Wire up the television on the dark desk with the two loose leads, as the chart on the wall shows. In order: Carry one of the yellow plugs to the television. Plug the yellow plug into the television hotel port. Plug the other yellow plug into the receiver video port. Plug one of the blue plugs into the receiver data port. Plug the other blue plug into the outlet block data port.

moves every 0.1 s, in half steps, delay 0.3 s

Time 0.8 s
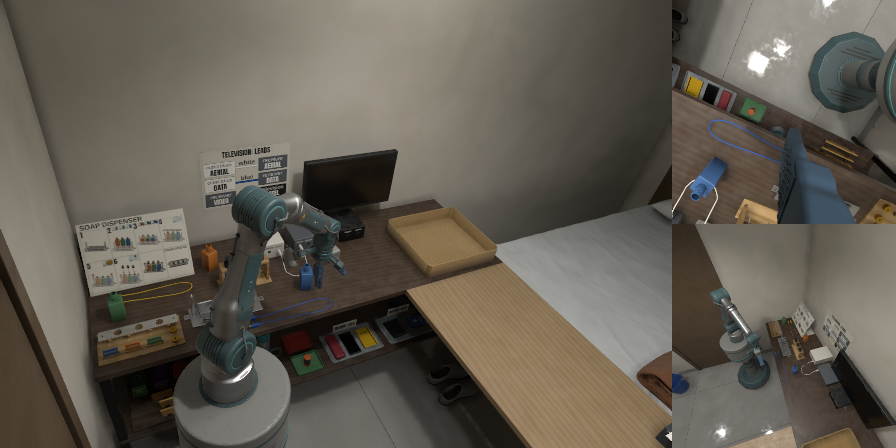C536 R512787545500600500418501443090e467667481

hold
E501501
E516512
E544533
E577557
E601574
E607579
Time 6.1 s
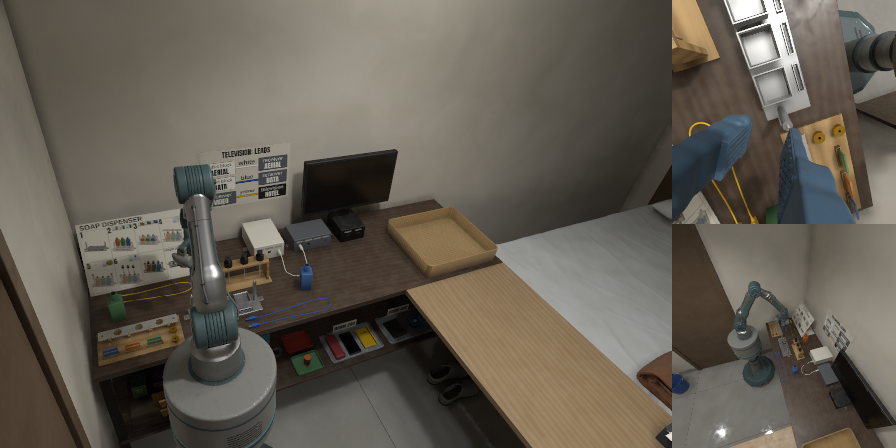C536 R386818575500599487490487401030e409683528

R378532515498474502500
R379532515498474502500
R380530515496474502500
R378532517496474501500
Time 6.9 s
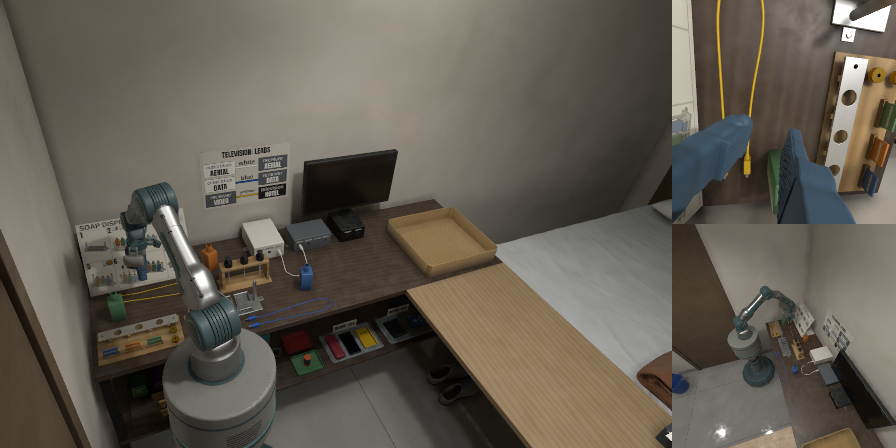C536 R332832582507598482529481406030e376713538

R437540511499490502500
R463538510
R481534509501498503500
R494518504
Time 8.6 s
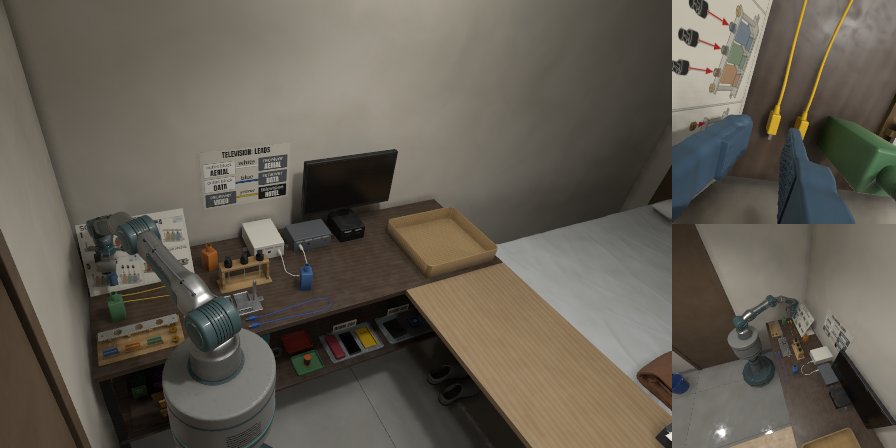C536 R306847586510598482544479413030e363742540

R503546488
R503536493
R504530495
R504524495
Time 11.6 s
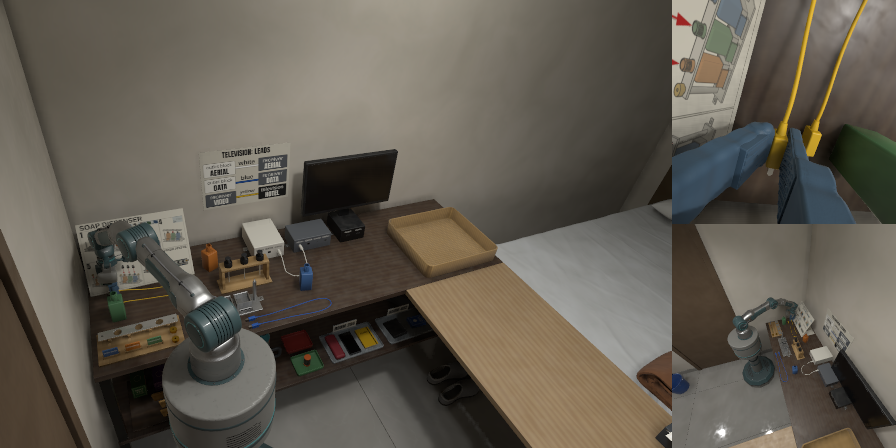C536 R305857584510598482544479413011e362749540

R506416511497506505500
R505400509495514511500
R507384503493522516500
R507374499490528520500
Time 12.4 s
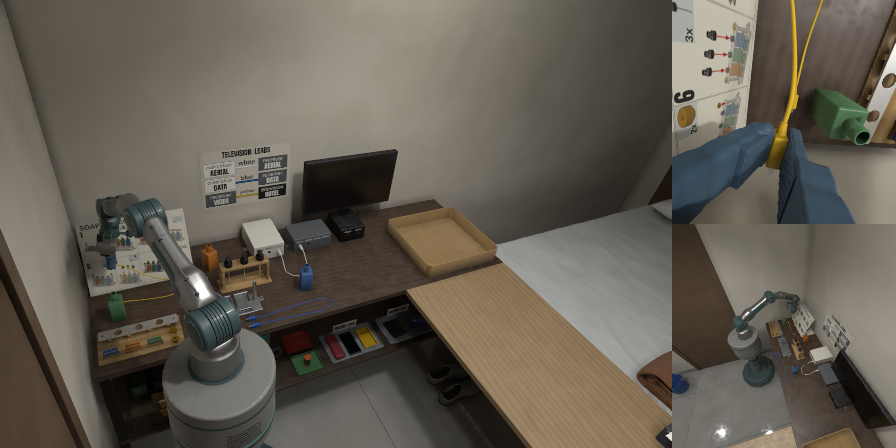C536 R306818587488596476528480406011e374718539

R498366502496542522500
R494366504498546520500
R492366505502550520500
R493366505504552520500
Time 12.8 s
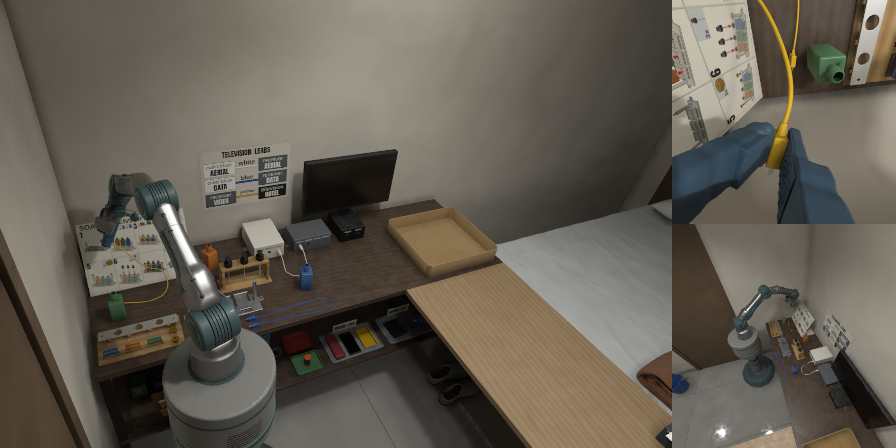C536 R306789588464591480503480402011e387698532

R494366506505552517500
R495366509507552517500
R496366509509552516500
R496364508510550515500
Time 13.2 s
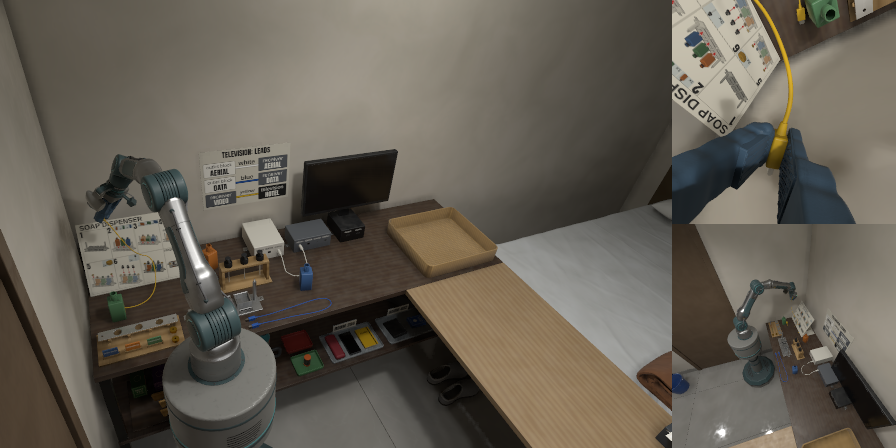C536 R305760589447585500468479408011e398682519

R505366506510548512500
R520368505509542511500
R539374503507534508500
R558380500505526503500
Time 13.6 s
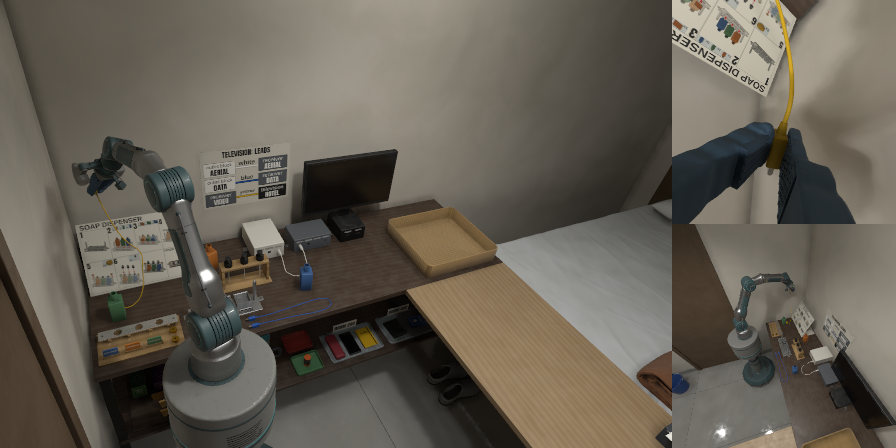C536 R304731591443578526437480425011e406672505

R570388499502520501500
R581394497500516500500
R587408494500514500500
R591420491498512499500
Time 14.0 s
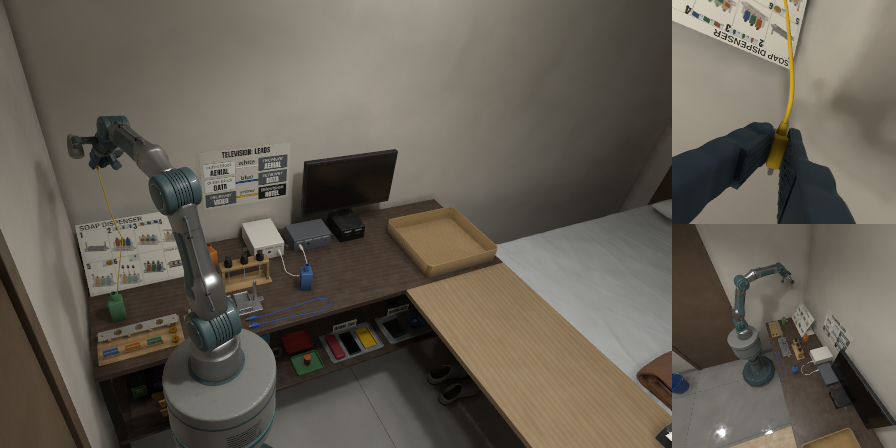C536 R315704591447574541424479439011e414667496

R594430491499510497500
R598438490501508498500
R600444489500508500500
R601444488498508499500
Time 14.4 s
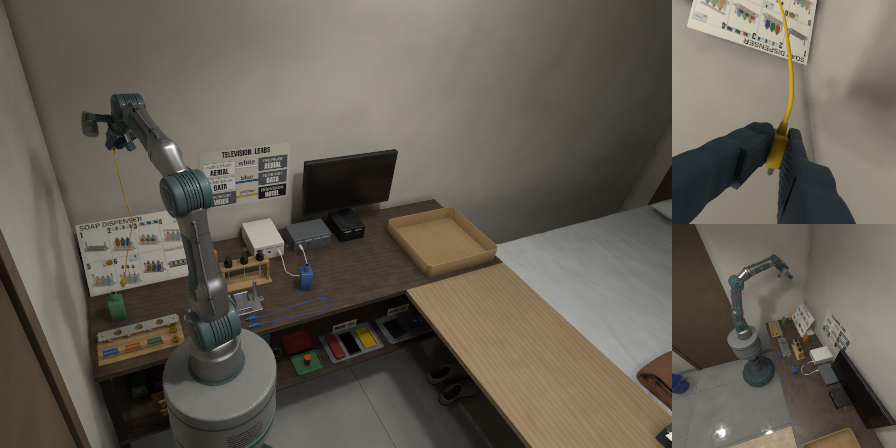C536 R335686590451574545418479446011e422665489

R602444488499508497500
R600446488501508498500
R597450488501508498500
R590452489499506498500
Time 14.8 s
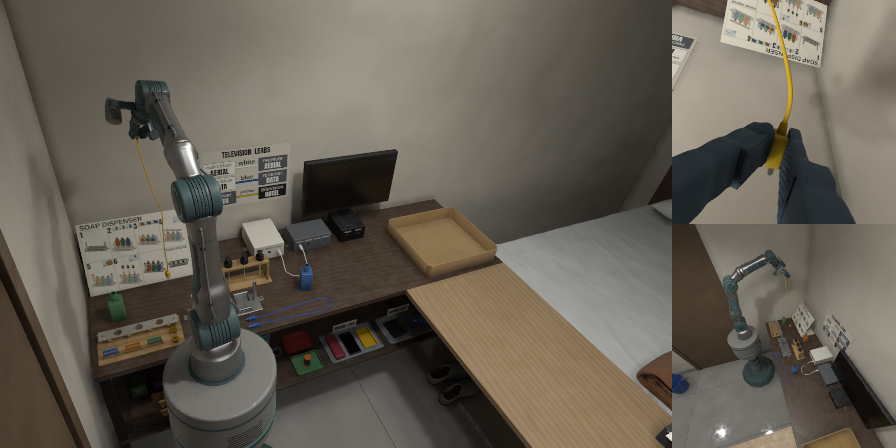C536 R357674588453574548415479451011e430663482

R576458493499506498500
R560468492
R543478494500502500500
R528484494500502500500
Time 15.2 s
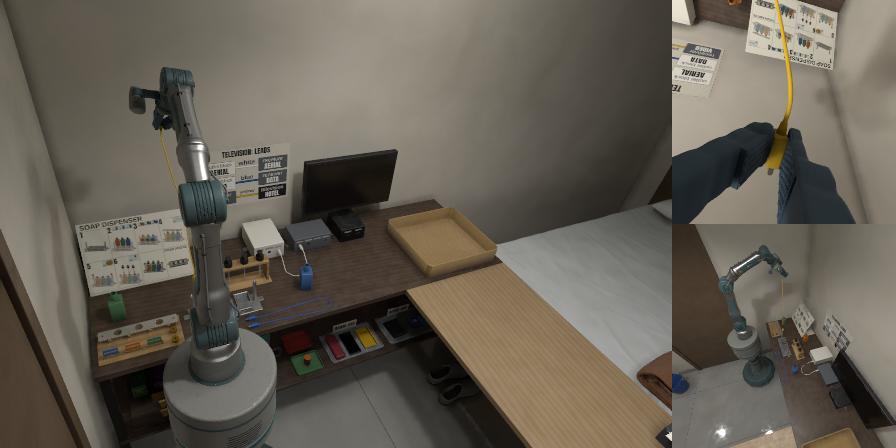C536 R376664586456575550413479456011e434662477

R513490497
hold
hold
hold
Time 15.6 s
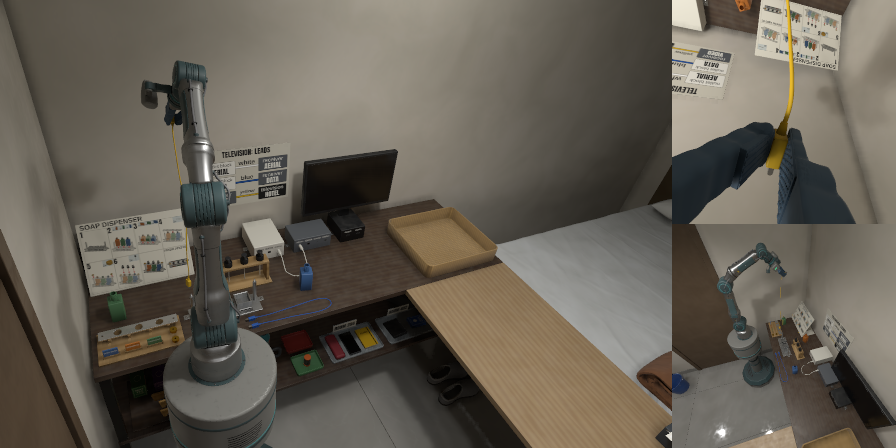C536 R383660585457575551412479457011e434662476

hold
hold
R501498496
R501498494
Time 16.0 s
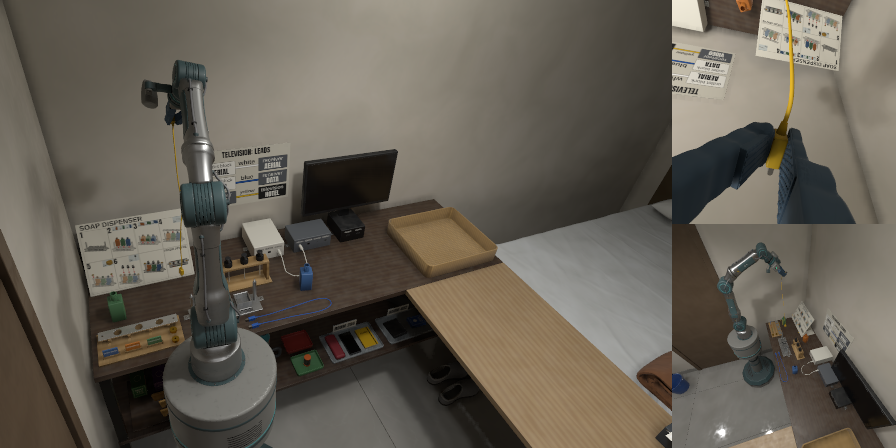C536 R383661586457575551412479457011e434662476

hold
hold
hold
hold
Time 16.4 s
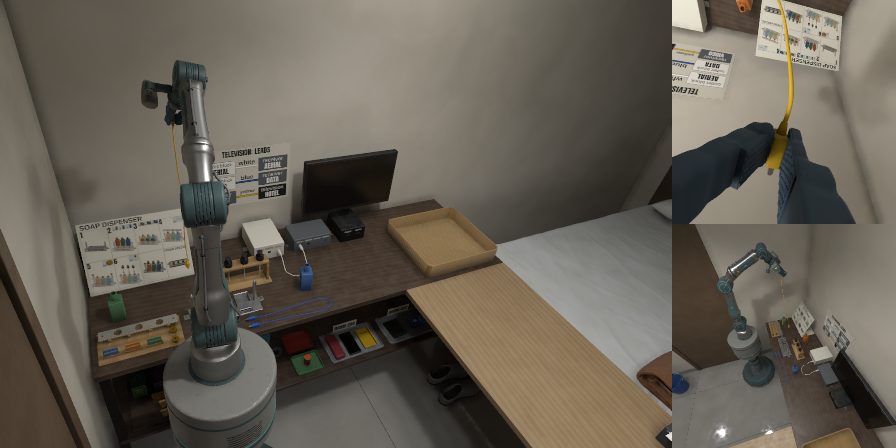C536 R383661585457575551412479457011e434662476

hold
hold
hold
B500498500
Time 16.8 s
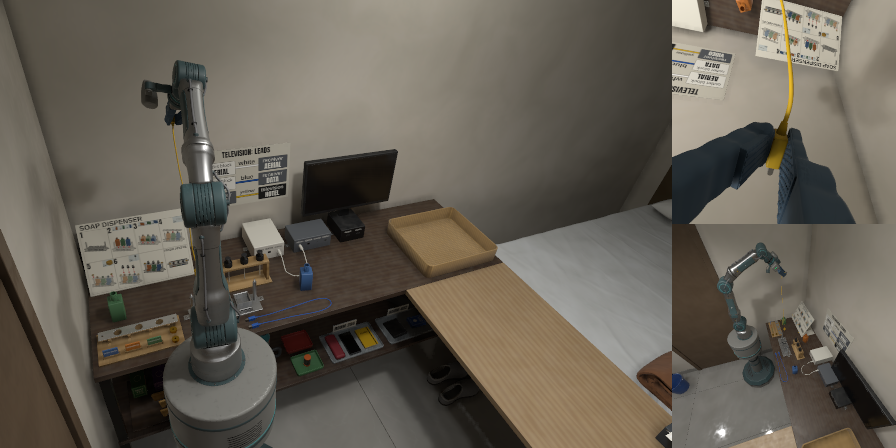C536 R383661585457575551412479457011e434662476

B499494500
B498487500
B497480500
B495473499
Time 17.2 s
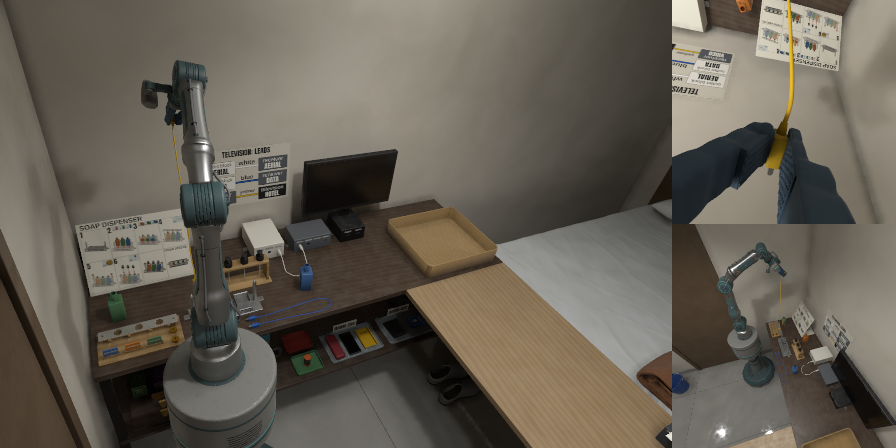C536 R383661586457575551412479457011e435662477

B494467499
B493461499
B492455499
B492450499
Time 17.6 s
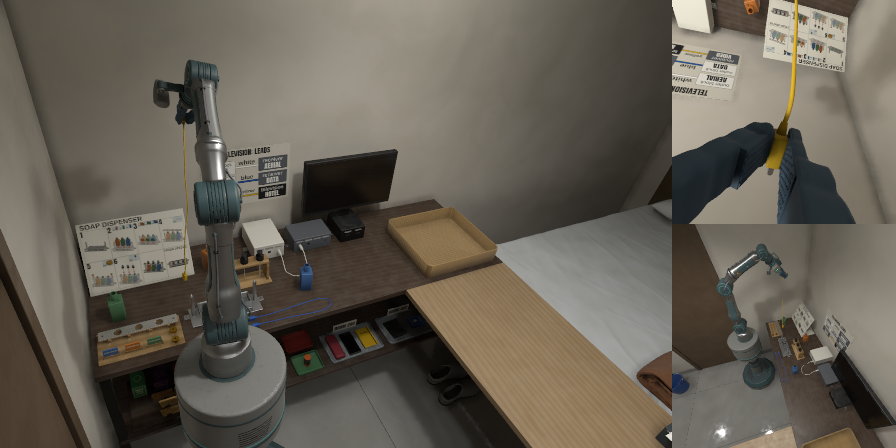C536 R394661590457575551412479457011e446662481

B491445499
B490440499
B489437499
B489434499
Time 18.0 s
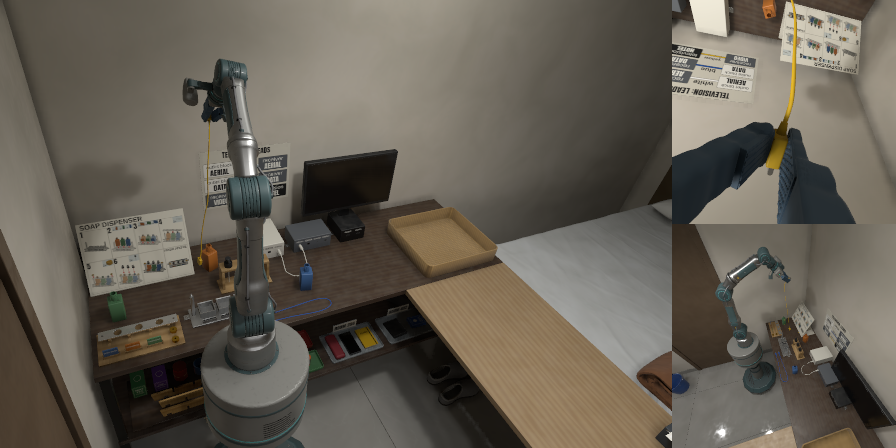C536 R414661600458575551412479457011e466662491

B489432498
B488430498
B488429499
B488429499
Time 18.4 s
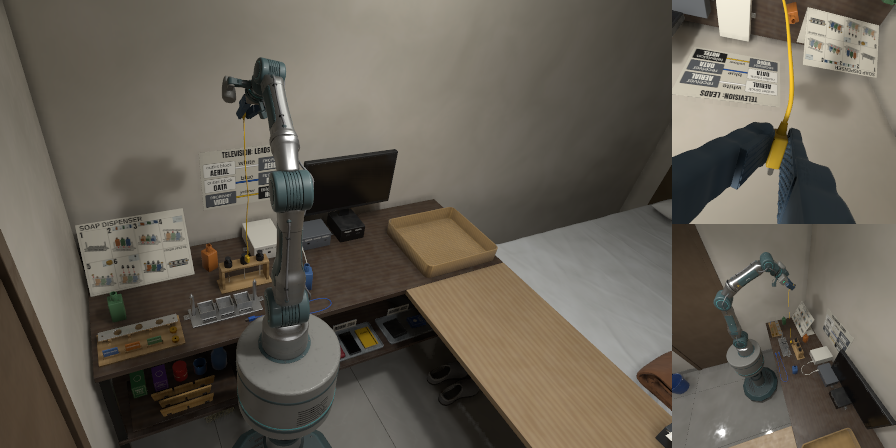C536 R441661612458575551412479458011e492662503

B488430498
B488431498
B488432499
B489435499
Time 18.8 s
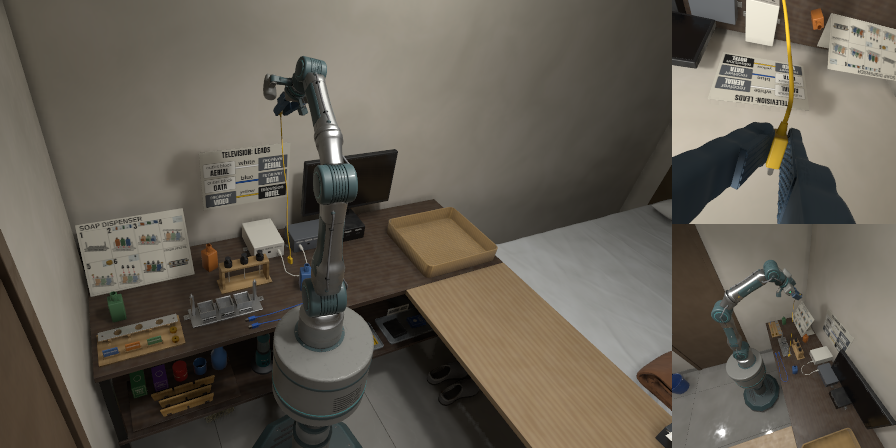C536 R471661626458575551412479458011e521662516

B490438499
B490442499
B491446499
B492451499
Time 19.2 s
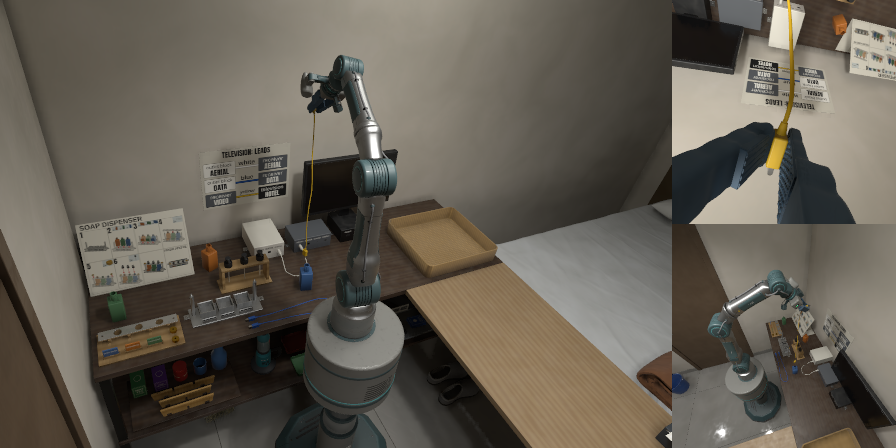C536 R498661638458575552412479458011e547662528

B493456499
B493462499
B494468499
B496474499
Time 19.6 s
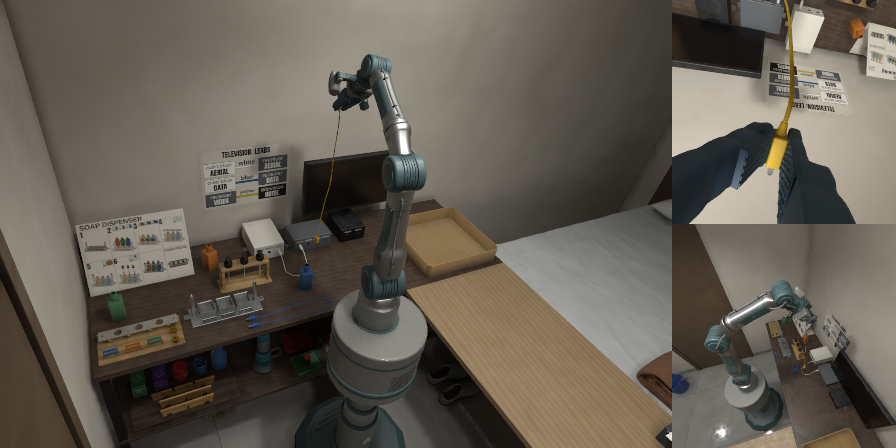C536 R518661648458575552411479459011e568662537

B497481500
B498488500
hold
hold
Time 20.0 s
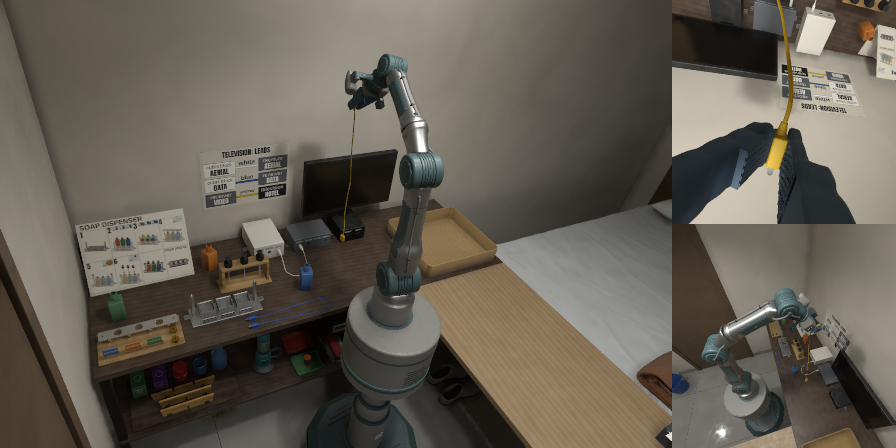C536 R530661653458575552411479459011e579662542

hold
hold
hold
hold
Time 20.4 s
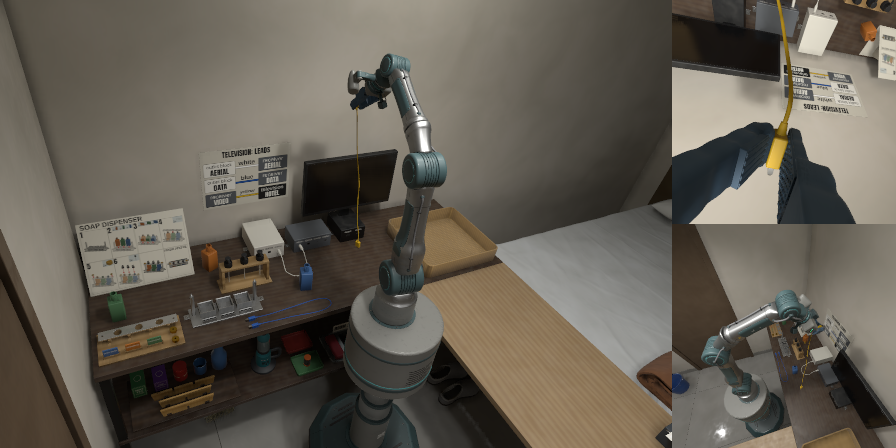C536 R530661653458575552411479459011e580662543

hold
hold
hold
hold
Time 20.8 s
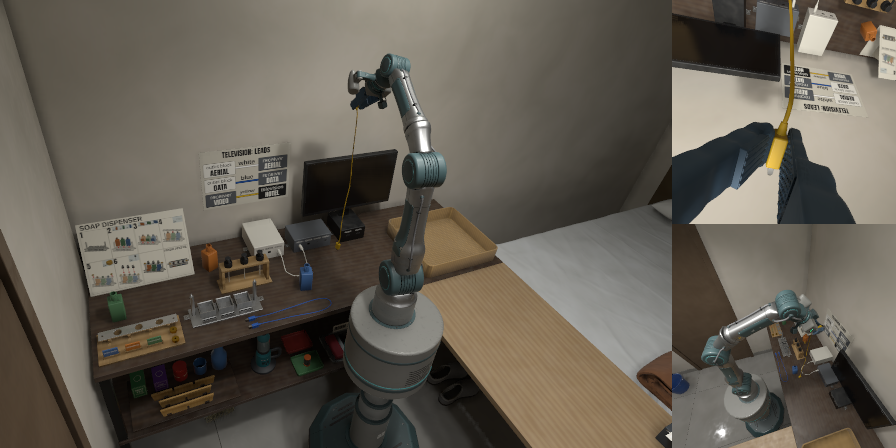C536 R530661653458575552411479459011e580662543

R496502507502500500500
R492508521502498500500
R487526536
R486540546
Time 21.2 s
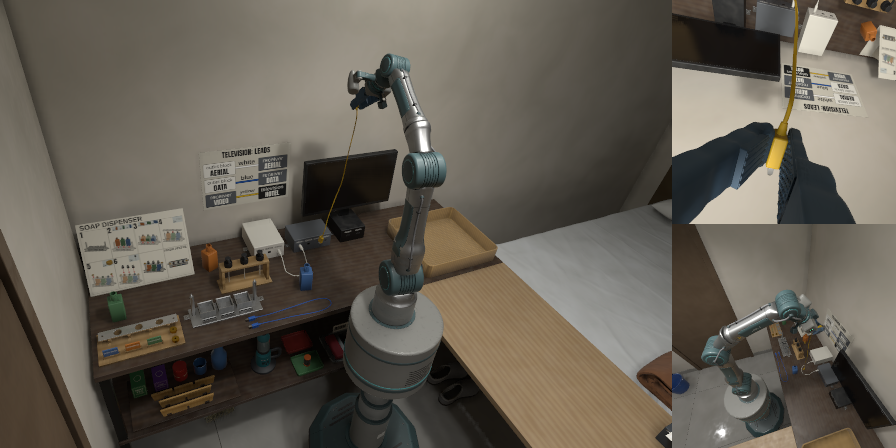C536 R530661654458574552411479459011e580662543

R486548548
R487550544500500500500
R488556536
R492564527
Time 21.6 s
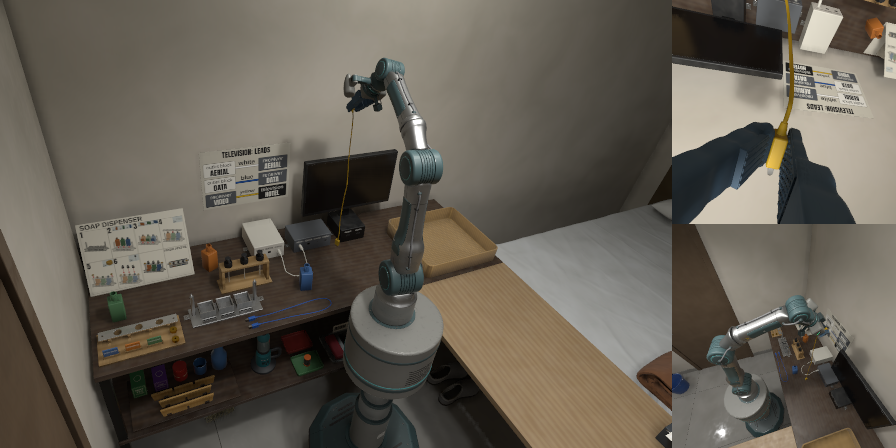C536 R527669664458575552412479458011e578663549

R496574518
R500580510502498500500
R506582501500498500500
R512580492496500499500
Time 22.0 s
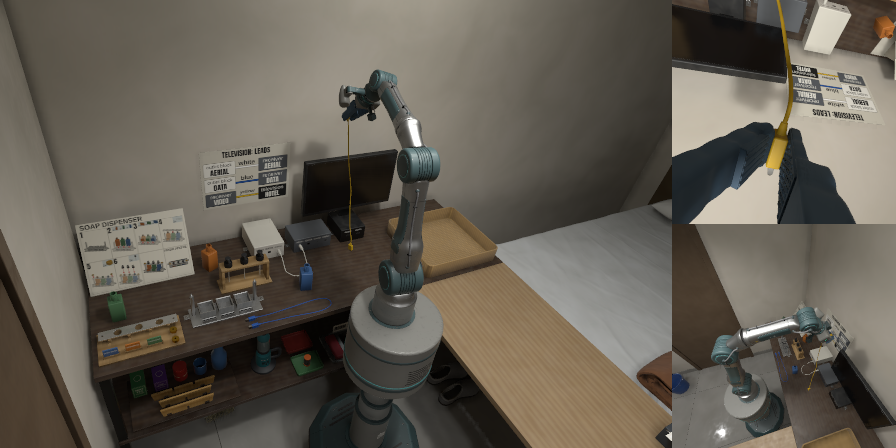C536 R524686671458575551412479458011e577663551

R517576479495500497500
R519570467493498496500
R527570451493498496500
R536572434493498496500
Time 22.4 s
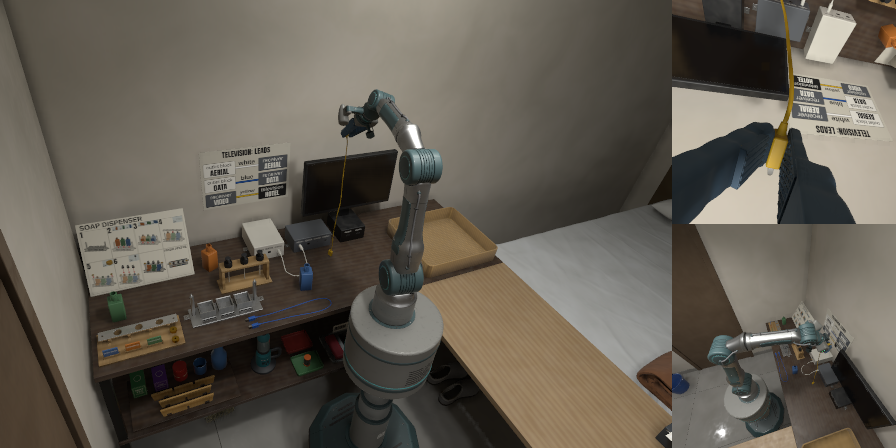C536 R527702670458576550412479457011e579663547

R541570413493498496500
R548568405491498494500
R553572418487498493500
R552576441486496492500
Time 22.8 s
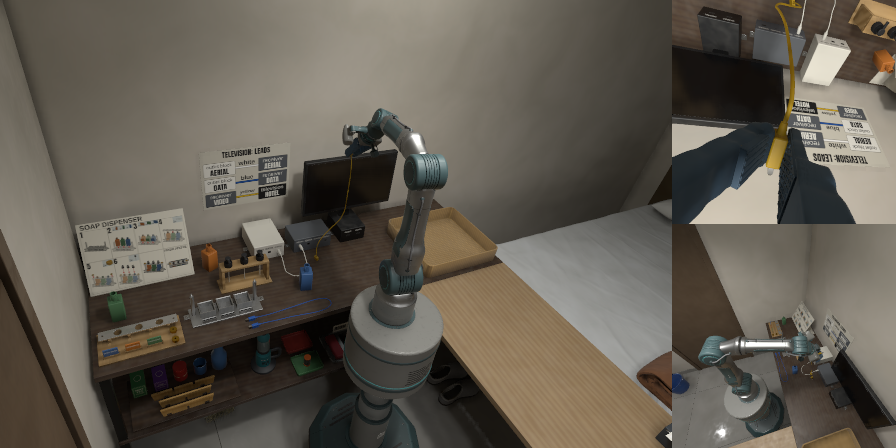C536 R534719657459579545412479457011e581662535

R549576463484496491500
R547572474484498491500
R546570478486498492500
R546570478485496493500
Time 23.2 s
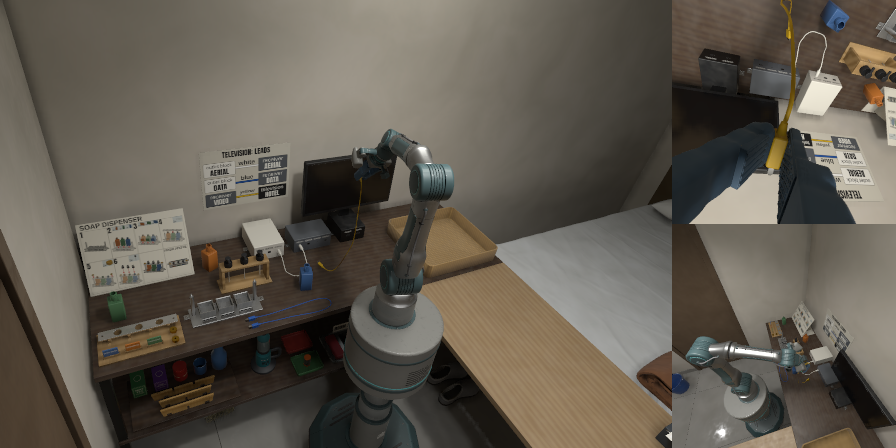C536 R545735644461584537412479457011e582663528

R545576489485496493500
R544584508484498491500
R538596538484498491500
R534606562484496490500
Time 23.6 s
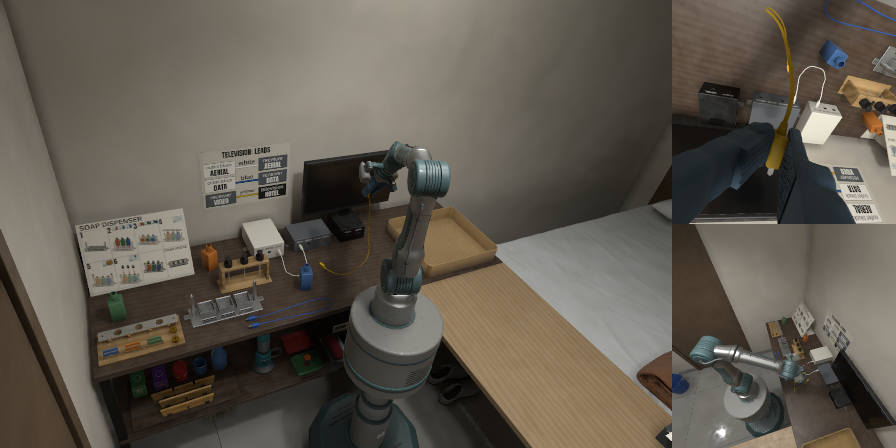C536 R555752640465590527412478457011e581662534

R529612580484496490500
R525610588484496492500
R524606588486498492500
R523602584488498491500
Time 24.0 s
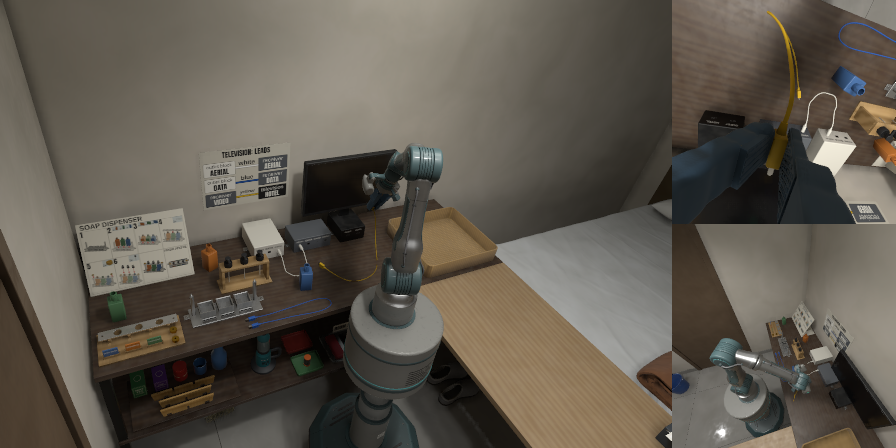C536 R562775653471595513412479457011e581665563

R518590574490498492500
R515576564491498494500
R513562553493498495500
R511554548495498496500
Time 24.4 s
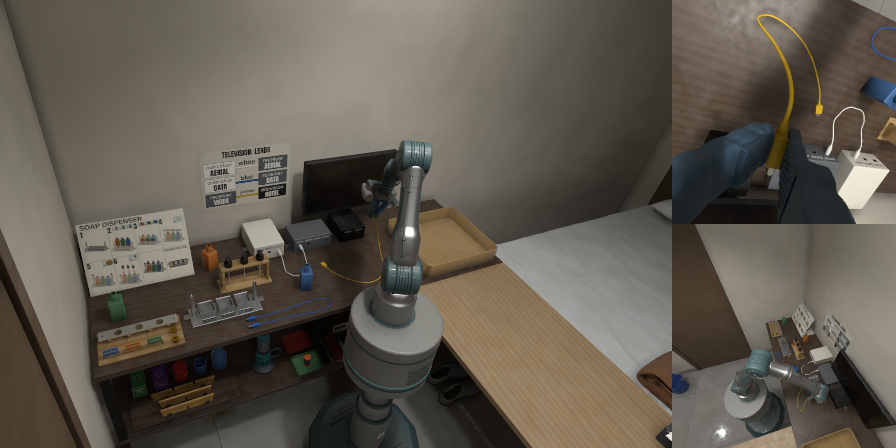C536 R567798672476597501412478457011e582679595

R510550543495498496500
R510548543495500496500
R510544537495500496500
R509536530495498496500
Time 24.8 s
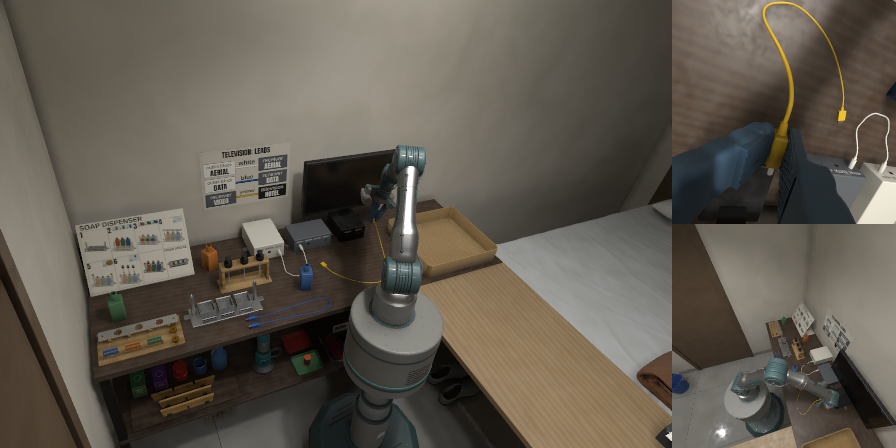C536 R570812683479598495412478457011e583692610

R505522519
R502510510
R501502503
hold
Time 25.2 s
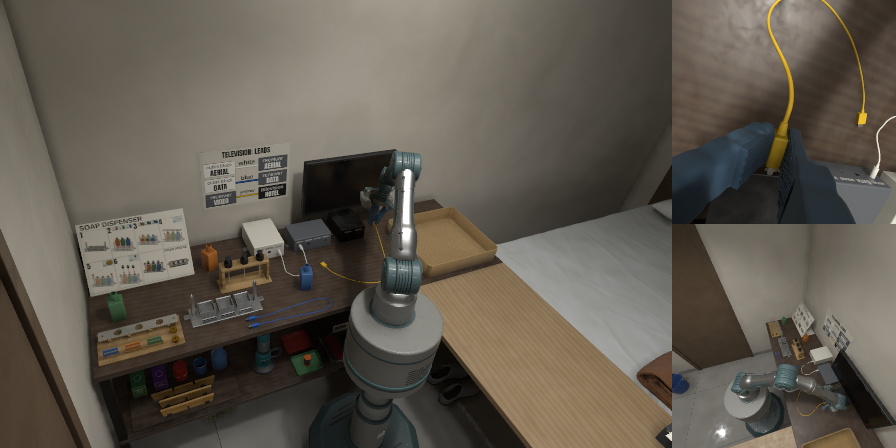C536 R572820691481598490412479457011e583702619

hold
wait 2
R498510499501500498500
R497524503502500496500
R495548507503500493500
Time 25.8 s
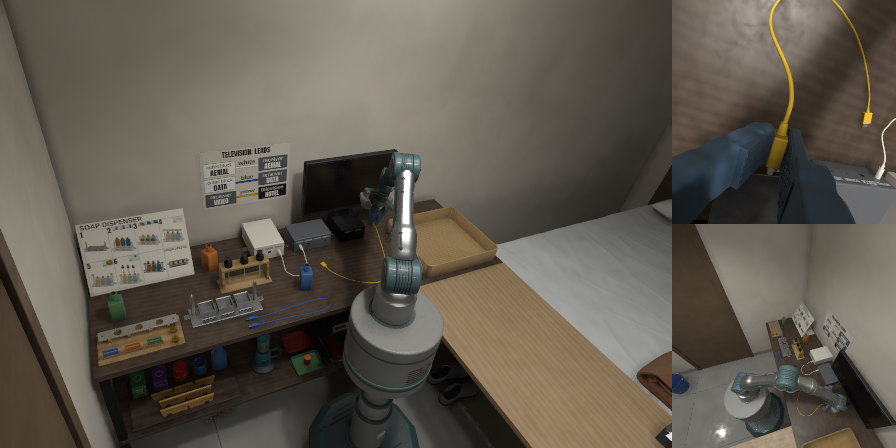C536 R572821691481598491412479457011e583702619

R493568510505500489500
R491586516506500487500
R492594518508500486500
R493592516508500486500
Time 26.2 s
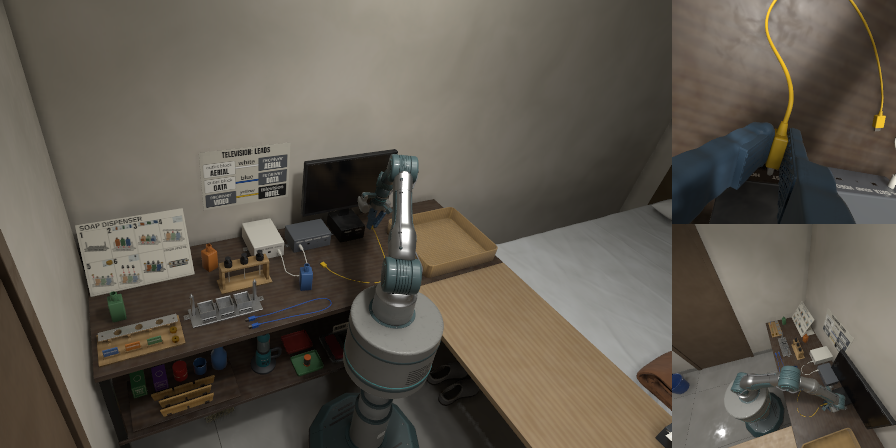C536 R571831693486599493411484457011e581708624

R492582512508500488500
R494572508
R496560505504500497500
R499548502
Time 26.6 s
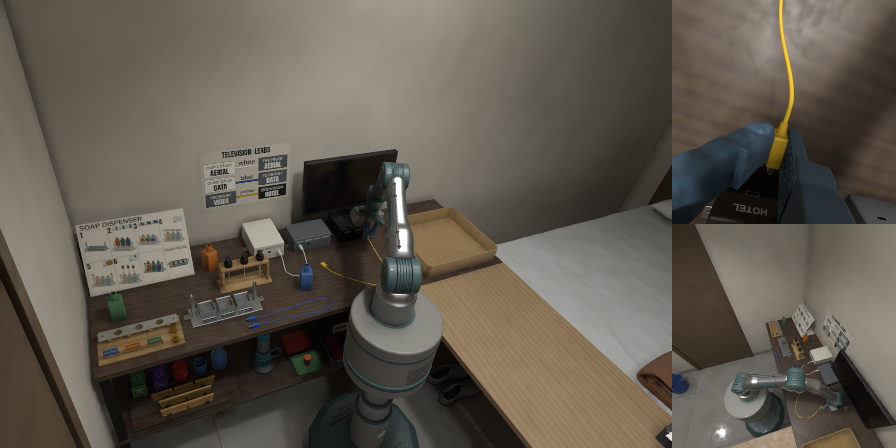C536 R569852698496600497410495456011e576721631

R498536499
R498522499
R498510499
R501504498
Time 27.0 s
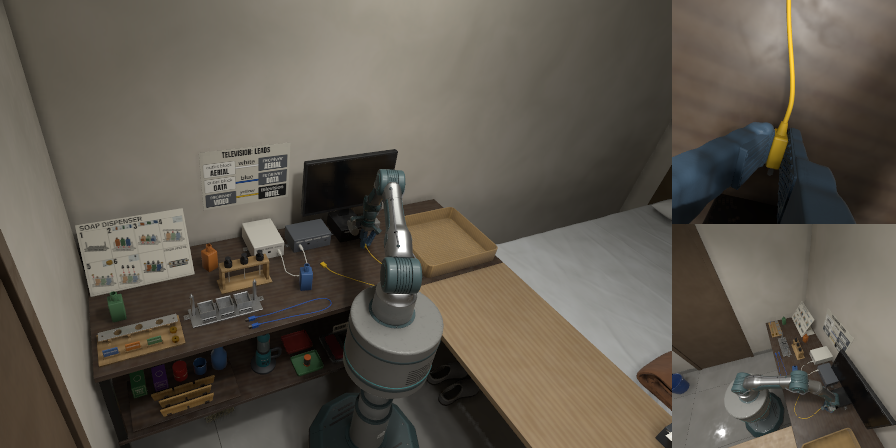C536 R569864699497600498410496456011e575730634

hold
hold
R500498496500500500513
hold
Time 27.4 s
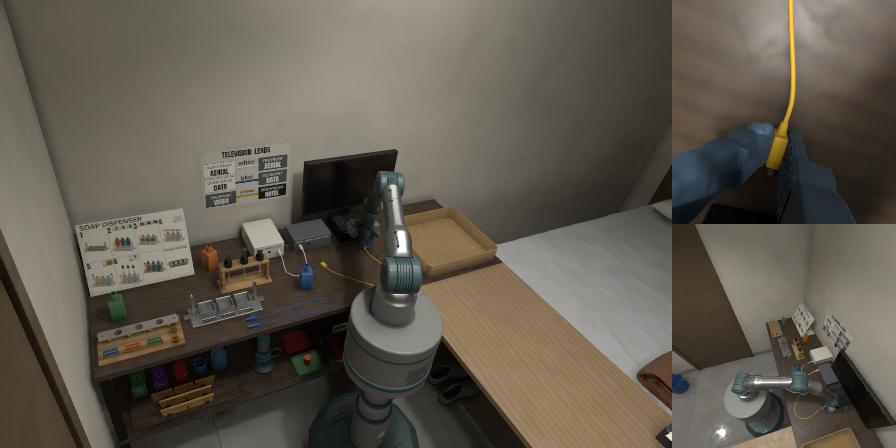C536 R569866699497600498410496456011e575732635

hold
hold
hold
hold
R499492497
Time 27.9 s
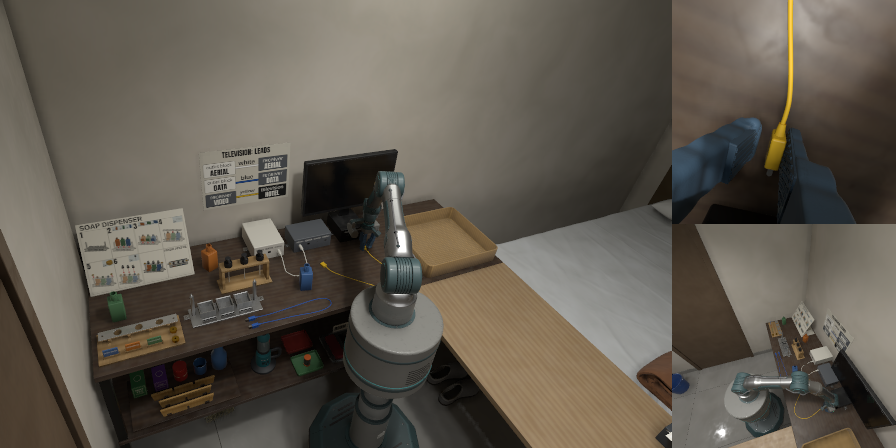C536 R569866699497600498410496456024e575732635

R495484496
R494472495502500496516
R491460491504500491500
R488460488508500484500
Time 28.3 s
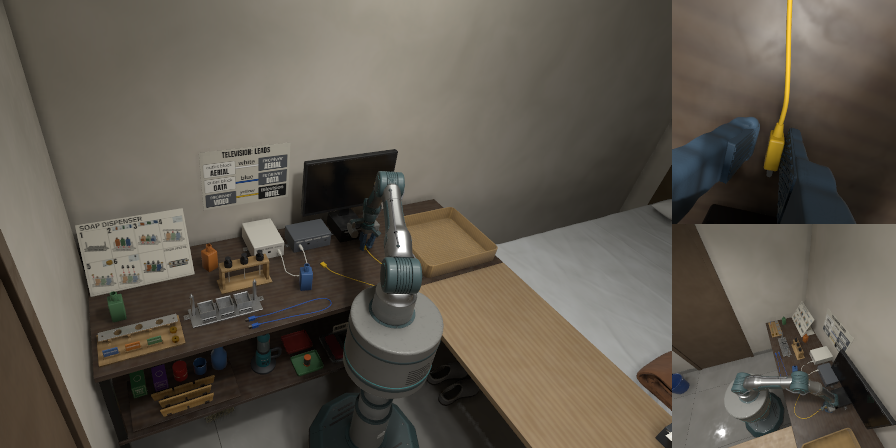C536 R569865699497600498410496456024e575731634

R483472481511500477500
R484482483511500477500
R486486488509500482500
R493492492505500489500
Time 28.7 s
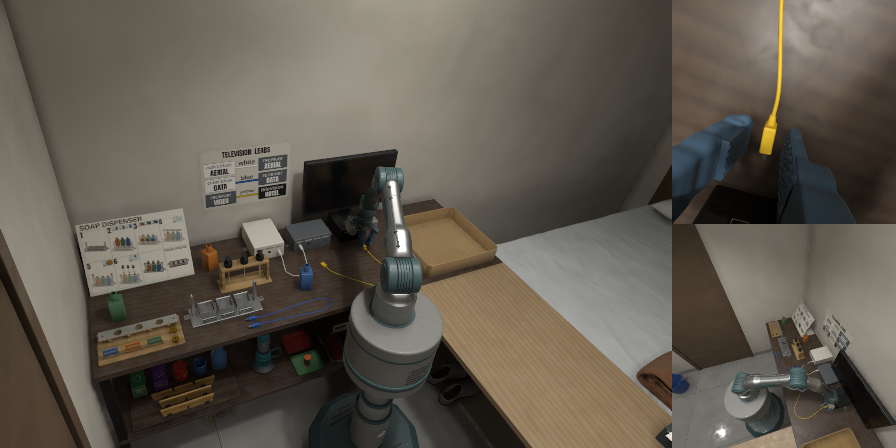C536 R566858696508600504410509456040e569722631

hold
hold
hold
R504508497500496500481
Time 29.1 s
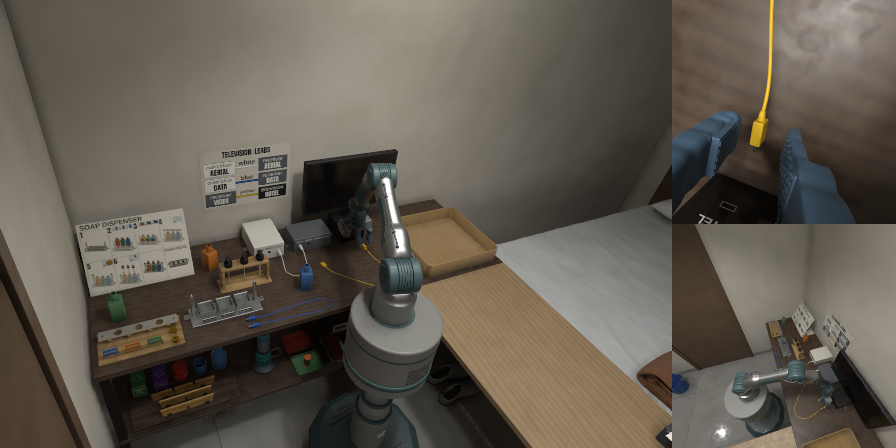C536 R564856695517598508412519457040e565720629

R507520499500492500500
R510528498500490500500
R510528499500492500500
R506522497
